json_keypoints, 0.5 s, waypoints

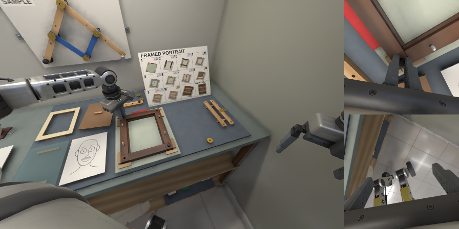R 379 -239 175, 0 0 -100, -22 -97 0, 110. L 429 413 51, 1 -1 -100, -99 10 -1, 11. Base. Head 21 44. Camera 116 30 478, 67 26 -70, 36 -93 0
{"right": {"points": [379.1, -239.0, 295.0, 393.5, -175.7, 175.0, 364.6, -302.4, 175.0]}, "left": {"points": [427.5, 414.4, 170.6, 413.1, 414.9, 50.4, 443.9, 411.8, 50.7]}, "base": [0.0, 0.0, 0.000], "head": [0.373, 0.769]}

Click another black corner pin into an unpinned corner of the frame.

{"right": {"points": [379.1, -239.0, 294.7, 393.5, -175.7, 174.7, 364.6, -302.4, 174.7]}, "left": {"points": [428.4, 414.7, 181.7, 407.1, 415.8, 61.5, 451.8, 411.6, 61.9]}}
